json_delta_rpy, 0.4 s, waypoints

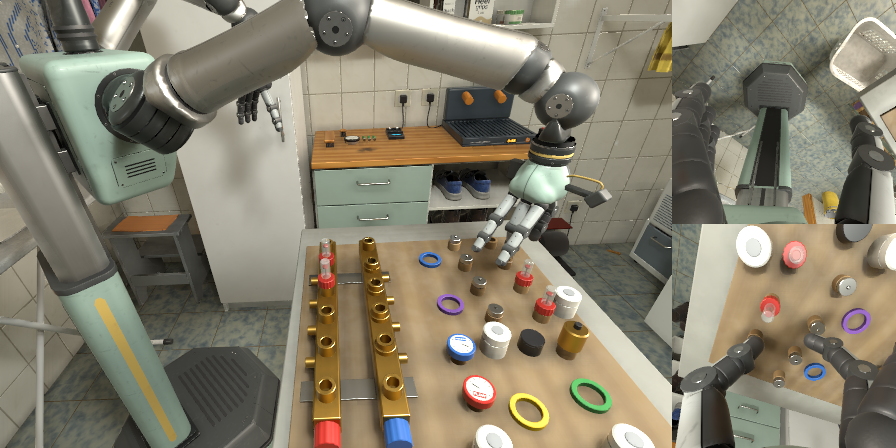R 452 -758 132, 0 0 -100, -97 23 0, 38, tips 0 -29 144, 23 102 129, 0 27 147, -23 102 129. L 409 -47 239, 0 0 -100, 0 -100 0, 126, tips 0 76 145, 23 -74 147, 0 -74 147, -23 -74 147. Base. Camera -132 -881 482, 60 61 -52, 70 -71 -4

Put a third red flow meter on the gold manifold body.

{"right": {"position": {"x": 16.3, "y": -14.4, "z": -25.6}, "rotation": {"roll": -0.4, "pitch": -0.4, "yaw": 4.0}, "thumb": {"thumb_x": 0.0, "thumb_y": -0.2, "thumb_z": -0.1}, "index": {"index_x": 0.0, "index_y": -0.5, "index_z": 0.2}, "middle": {"middle_x": 0.0, "middle_y": -0.9, "middle_z": 0.0}, "ring": {"ring_x": 0.0, "ring_y": 0.4, "ring_z": 0.3}}, "left": {"position": {"x": -0.6, "y": -0.2, "z": 0.0}, "rotation": {"roll": 0.1, "pitch": 0.1, "yaw": 0.0}}, "base": {"forward": 0.1, "left": -0.2, "turn_left": 0.0}}
